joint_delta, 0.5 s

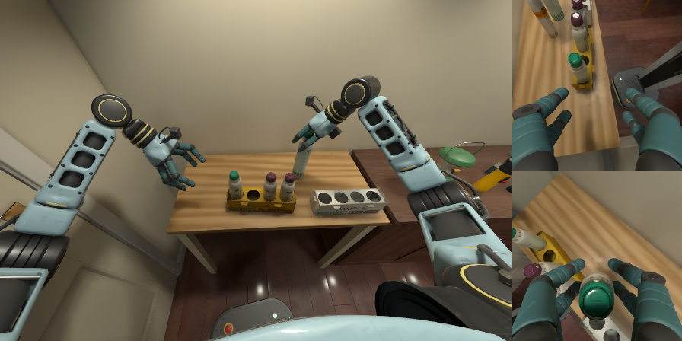R joints 47 50 -25 97 74 -93 84, 555 -273 245, 33 34 -88, 57 -81 -10, 30, tips 19 -23 131, 19 23 131, -19 28 132, -19 -28 132. L joints 58 30 -39 88 91 -103 31, 491 97 243, -17 -54 -82, -95 30 0, 76, tips 19 46 131, 19 -46 132, -19 -46 131, -19 46 131. Torso joints 720. Base. Head -12 48. Camera 132 -17 618, 65 -14 -75, -21 -98 0

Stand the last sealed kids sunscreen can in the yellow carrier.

R632297396322504464356501t500500500i500500500m500467487r500533487 L499501501501501500500501t500500500i500500500m500500500
